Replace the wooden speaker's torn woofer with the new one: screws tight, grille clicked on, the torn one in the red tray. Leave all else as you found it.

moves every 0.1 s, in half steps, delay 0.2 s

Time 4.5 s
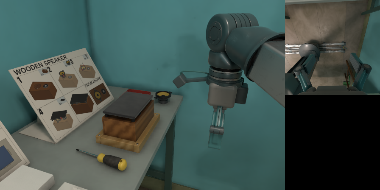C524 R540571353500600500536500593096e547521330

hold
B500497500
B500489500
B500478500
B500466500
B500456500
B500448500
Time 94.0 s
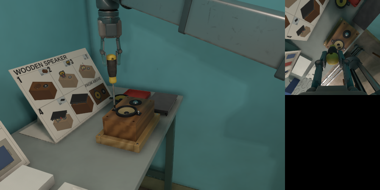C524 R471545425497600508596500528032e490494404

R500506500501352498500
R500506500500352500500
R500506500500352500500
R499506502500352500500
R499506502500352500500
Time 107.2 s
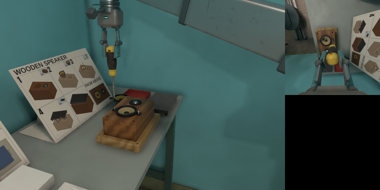C524 R471538426496600493413500549032e490488412

R501500498500636500500
R498500499500636500500
R498500499500634500500
R498500499500634500500
R500500500500636500500
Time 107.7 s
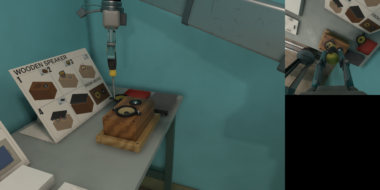C524 R471538425492600500499500600032e492488408

R500498500500636500500
R500498500500636500500
R499500498500636500500
R498500499502636501500
R498500499502636501500
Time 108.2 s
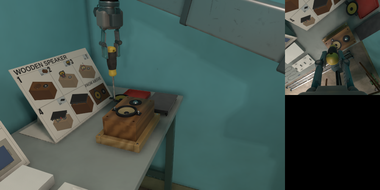C524 R471538425496600506580500560032e490488404

R499500502500636500500
R500500500500636500500
R499500502500636500500
R500500500500636500500
R500500500500636500500
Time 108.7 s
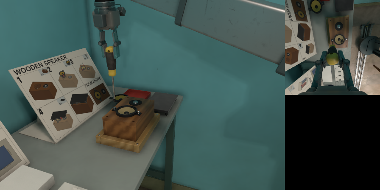C524 R470538425504600507587500451032e485488405

R502500501500636500500
R501500502500636500500
R501498502500636500500
R499500502500628500500
R500504500500588500500
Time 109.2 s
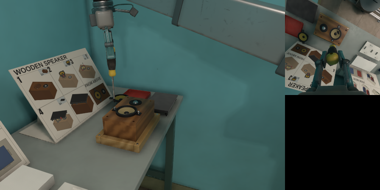C524 R471538425508600501512500401032e483488409

R501508498500544500500
R501510498
R500512500
R500510500
R500508500
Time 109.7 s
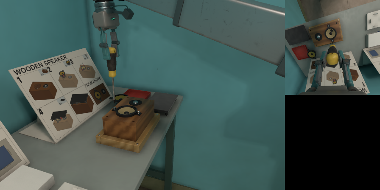C524 R471539425507600495445499417032e484489411

hold
hold
R498498499500502500500
hold
hold
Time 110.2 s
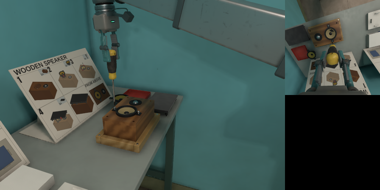C524 R471541425507600495445500417032e484490411

R500502500500464500500
R500502500500428500500
R500502500500404500500
R500502500500400500500
R500502500500398500500
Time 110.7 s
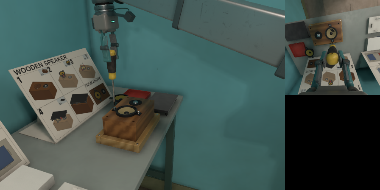C524 R470541425507600496454499411032e483490410

R500502500500404500500
R500506500500432500500
R500512500
R500518500
R500520500500492500500
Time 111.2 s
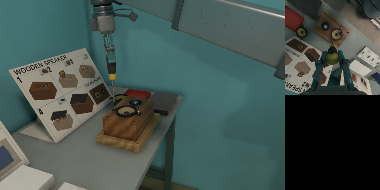C524 R470542425508600502531500405032e483491407

R500514500500454500500
R501506498500410500500
R500506500500380500500
R500506500500370500500
R500506500500366500500
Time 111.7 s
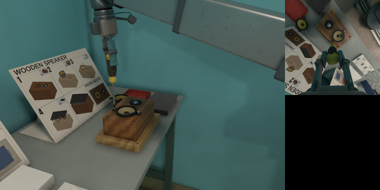C524 R470544425507600505556500417032e484493406

R500506500500366500500
R500506500500366500500
R500506500500366500500
R500506500500364500500
R499506502500364500500
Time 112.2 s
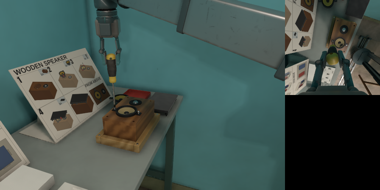C524 R471544425500600509600500494032e488493403

R499506502500366500500
R499506502500366500500
R498506499500366500500
R498506499500364500500
R500506500500364500500
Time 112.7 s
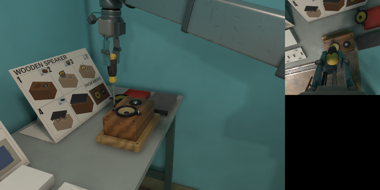C524 R471544425492600504548500588032e492493406

R500506500500366500500
R500506500500366500500
R500506500500366500500
R498506501500366500500
R498506501500366500500
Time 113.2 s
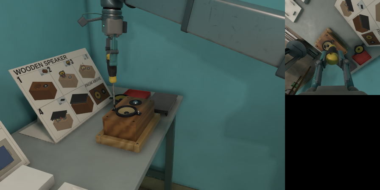C524 R471544425492600497459500591032e491493410

R498506499500364500500
R500506500500364500500
R500506500500364500500
R499506502500374500500
R499506502500412500500
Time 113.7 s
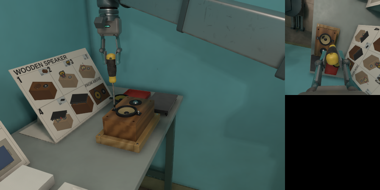C524 R471544425500600492400500501032e487493412

R499506502498454499500
hold
hold
R500506500500500500500
hold
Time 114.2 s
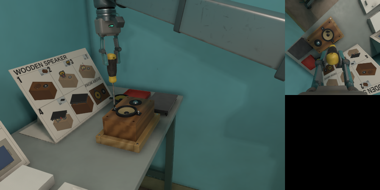C524 R471544426505600493417500444032e485493412

R500500500500504500500
R500494500500514500500
R501492498500552500500
R501492498500594500500
R501496498500622500500
R500500500500632500500
